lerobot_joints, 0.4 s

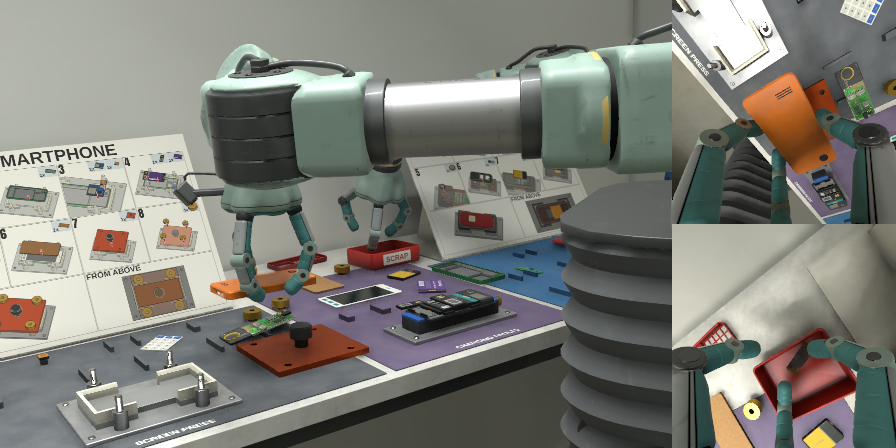R joints 90 36 -105 57 -123 76 7, 703 -390 46, 33 -21 -92, -94 -2 -33, 58, tips 0 -37 138, 32 19 139, -31 19 139. L joints 88 26 -83 84 -132 118 -9, 562 129 111, 0 0 -100, 89 -45 0, 55, tips 0 47 148, 23 -20 146, -21 -20 147. Torso joints 329. Base. Camera -11 897 379, 51 -83 -20, -86 -51 -5
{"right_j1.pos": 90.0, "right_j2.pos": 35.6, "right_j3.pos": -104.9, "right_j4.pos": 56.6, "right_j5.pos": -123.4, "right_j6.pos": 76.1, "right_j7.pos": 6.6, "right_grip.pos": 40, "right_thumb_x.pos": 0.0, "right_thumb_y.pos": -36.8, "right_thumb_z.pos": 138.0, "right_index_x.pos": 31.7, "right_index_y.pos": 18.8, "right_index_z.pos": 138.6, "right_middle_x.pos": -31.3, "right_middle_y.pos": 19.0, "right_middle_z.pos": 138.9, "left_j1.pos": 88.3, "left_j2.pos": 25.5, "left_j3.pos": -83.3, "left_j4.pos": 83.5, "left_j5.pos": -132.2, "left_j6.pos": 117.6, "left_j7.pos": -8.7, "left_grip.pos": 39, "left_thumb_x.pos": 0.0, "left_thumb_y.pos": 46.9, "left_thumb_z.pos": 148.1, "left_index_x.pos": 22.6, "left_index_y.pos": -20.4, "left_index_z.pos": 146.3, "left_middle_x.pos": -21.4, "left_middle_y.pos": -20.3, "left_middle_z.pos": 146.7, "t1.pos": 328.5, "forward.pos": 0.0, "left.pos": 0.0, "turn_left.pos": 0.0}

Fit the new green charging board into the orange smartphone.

{"right_j1.pos": 92.2, "right_j2.pos": 35.9, "right_j3.pos": -105.2, "right_j4.pos": 57.3, "right_j5.pos": -123.1, "right_j6.pos": 78.2, "right_j7.pos": 5.5, "right_grip.pos": 40, "right_thumb_x.pos": 0.0, "right_thumb_y.pos": -36.1, "right_thumb_z.pos": 137.9, "right_index_x.pos": 31.9, "right_index_y.pos": 18.8, "right_index_z.pos": 138.5, "right_middle_x.pos": -31.4, "right_middle_y.pos": 19.0, "right_middle_z.pos": 138.8, "left_j1.pos": 88.3, "left_j2.pos": 25.5, "left_j3.pos": -83.3, "left_j4.pos": 83.5, "left_j5.pos": -132.2, "left_j6.pos": 117.6, "left_j7.pos": -8.7, "left_grip.pos": 29, "left_thumb_x.pos": 0.0, "left_thumb_y.pos": 12.6, "left_thumb_z.pos": 139.1, "left_index_x.pos": 13.2, "left_index_y.pos": 3.3, "left_index_z.pos": 138.6, "left_middle_x.pos": -12.1, "left_middle_y.pos": 4.4, "left_middle_z.pos": 138.8, "t1.pos": 328.5, "forward.pos": -0.1, "left.pos": 0.1, "turn_left.pos": 0.0}
